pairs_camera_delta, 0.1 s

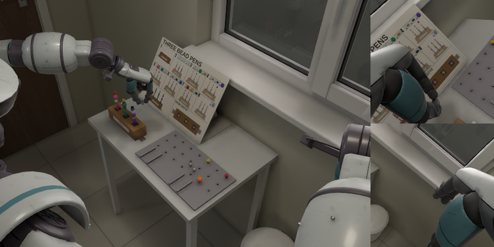R 345 142 811, -1 75 67, 64 -51 58, 119, tips 21 -14 152, 30 130 154, 6 130 155. L -165 -94 1468, 4 73 68, -96 23 -18, 1, tips 22 -42 153, 25 -69 155, 9 -56 79. Base. Camera 1823, 0 -74 -67

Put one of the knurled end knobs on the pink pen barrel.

R: position x=+0 y=+0 z=+0 rotation rx=-0.1 ry=+0.0 rz=+0.0 | L: position x=-43 y=-29 z=+22 rotation rx=+0.0 ry=+0.4 rz=+1.0 grip=-1 thumb thumb_x=+2 thumb_y=-9 thumb_z=-2 index index_x=+1 index_y=+8 index_z=-3 middle middle_x=+0 middle_y=+0 middle_z=+0 | base forward=+0 left=+0 turn_left=+0.0
